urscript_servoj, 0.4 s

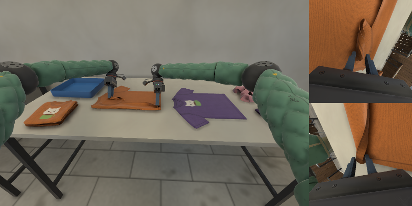R joints 99 23 -105 77 -48 102 -33, 794 -46 34, -62 4 -79, 79 -5 -62, 28. L joints 101 27 -114 59 124 -113 -64, 898 265 33, -61 4 -79, -79 5 61, 28. Torso joints 462. Base. Camera 155 -2 442, 85 -3 -53, -4 -100 0
servoj([1.7244, 0.4052, -1.8265, 1.3450, -0.8454, 1.7825, -0.5801]) # right
rq_move(190) # right
servoj([1.7599, 0.4686, -1.9826, 1.0248, 2.1601, -1.9800, -1.1160]) # left
rq_move(190) # left
set_torso([0.462])
set_base([0.000, 0.000, 0.0000])

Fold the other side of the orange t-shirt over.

servoj([1.7216, 0.3920, -1.8259, 1.3082, -0.8473, 1.7984, -0.5972]) # right
servoj([1.7731, 0.4338, -2.0328, 0.9708, 2.1895, -1.9764, -1.1552]) # left
set_torso([0.463])
